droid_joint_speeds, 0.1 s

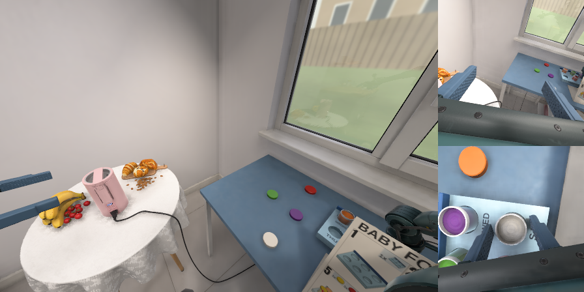R joints 9 98 -58 97 -103 58 146, 201 -608 819, -26 -25 -93, -71 70 1, 61. L joints 39 107 -57 118 14 37 -110, 417 322 1135, 62 -76 -19, -78 -63 -1, 110. Torso joints 435. Base. Camera 118 -16 1386, 84 -16 -51, -18 -98 0

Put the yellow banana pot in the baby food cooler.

[0.03, 0.38, -0.04, 0.22, 0.14, -0.08, -0.20, 0.45, 0.00, 0.00, -0.01, 0.00, 0.00, 0.01, 0.00, 0.00, 0.000, 0.000, 0.000, 0.00]
